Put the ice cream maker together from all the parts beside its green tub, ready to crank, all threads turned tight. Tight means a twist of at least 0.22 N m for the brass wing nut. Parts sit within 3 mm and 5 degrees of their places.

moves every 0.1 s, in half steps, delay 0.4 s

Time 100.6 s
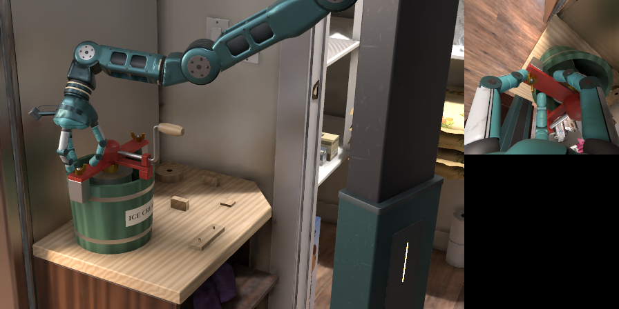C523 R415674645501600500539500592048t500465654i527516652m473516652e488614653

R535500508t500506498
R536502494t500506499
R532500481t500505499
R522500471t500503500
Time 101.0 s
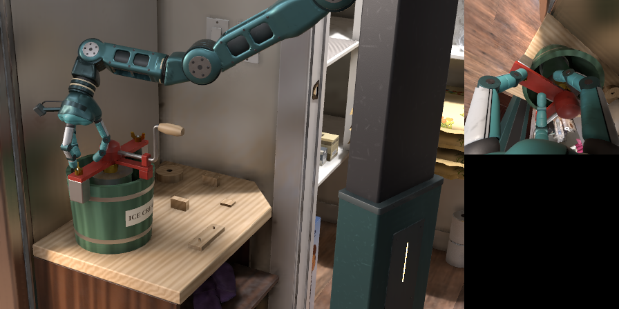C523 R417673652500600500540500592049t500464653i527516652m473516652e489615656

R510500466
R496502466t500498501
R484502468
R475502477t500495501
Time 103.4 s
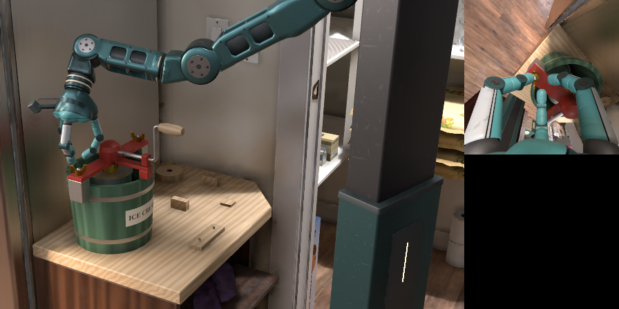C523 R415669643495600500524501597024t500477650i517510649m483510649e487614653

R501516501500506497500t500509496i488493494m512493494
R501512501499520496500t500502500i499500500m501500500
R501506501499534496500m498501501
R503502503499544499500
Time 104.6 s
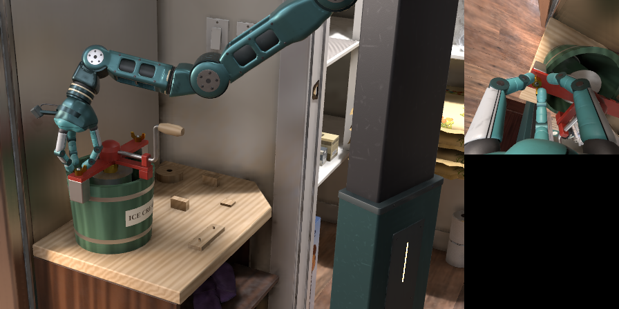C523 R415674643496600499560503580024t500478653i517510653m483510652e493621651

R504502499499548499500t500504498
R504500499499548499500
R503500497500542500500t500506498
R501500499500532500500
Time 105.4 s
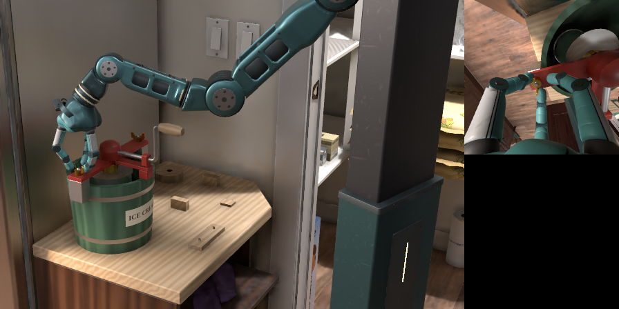C523 R417674643496600500597504525026t500477653i517510653m482510653e501631646

R497500500499500499500t500507497i503502500m494503501
R497500500499484499500t500500497i508505500m488507500
R497498500499472499500t500493498i512507500m482510500
R497482500500478500500t500486498i513508500m479512499
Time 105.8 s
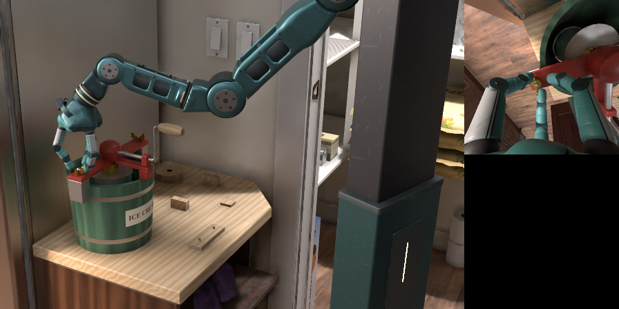C523 R417674643496600501598504521026t500477653i517510653m482510653e502631645

R499464501500492503500t500486500m489506499
R503454500500496508500t500491501m499501500
R506450500502496517500m504497500
R514444500502494526500t500499501
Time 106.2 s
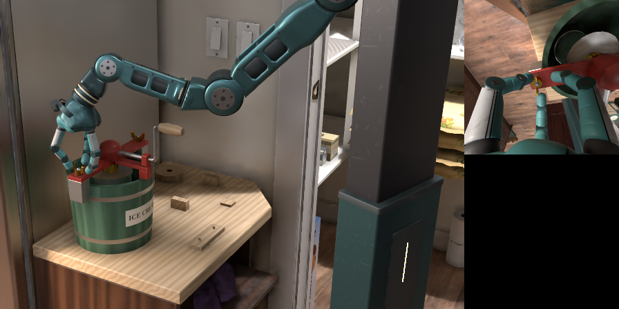C523 R417674642496600499594504534045t500473651i526515653m469518653e501630646

R523442501503490530500
R534446501502490531500
R541450500502490531500
R542458501503492527500
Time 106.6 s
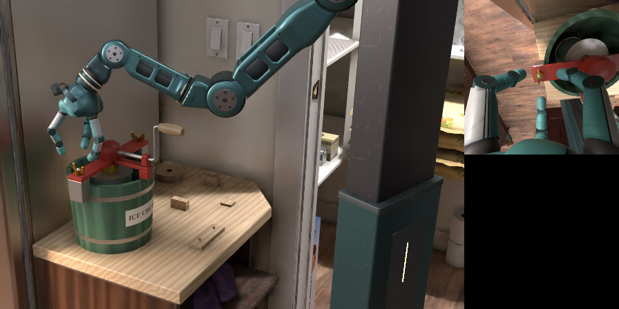C523 R417664643487599500592512538062t500461652i533519653m465520652e502631647

R537466501502494523500
R527476500501494516500
R517484501501496510500
R508492500
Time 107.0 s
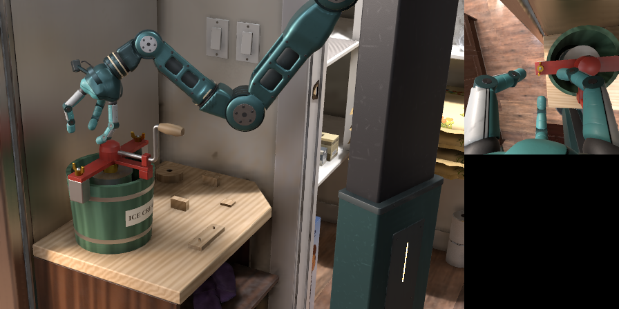C523 R424652643464593500583532545061t500462652i533519653m466520652e513640647

hold
hold
hold
hold
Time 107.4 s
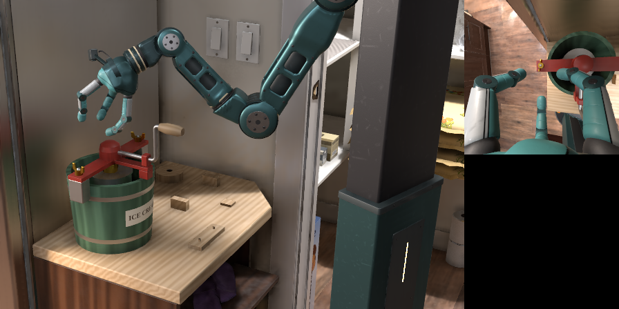C523 R429647643454589500578541548061t500462652i533519653m466520652e521644647

hold
hold
hold
hold
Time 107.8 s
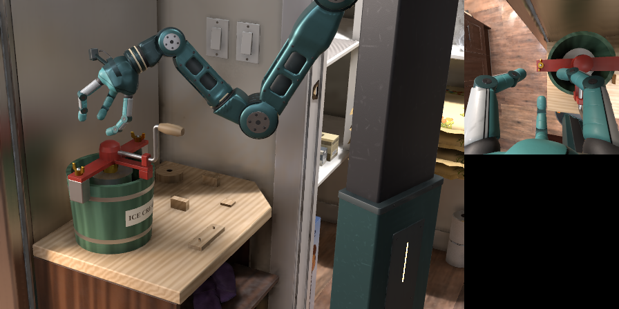C523 R429647643454589500578541548061t500462652i533519653m466520652e521644647

hold
hold
hold
hold
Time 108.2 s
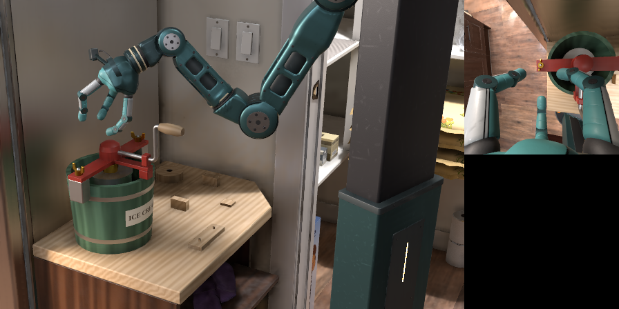C523 R429647643454589500578541548061t500462652i533519653m466520652e521644647

done
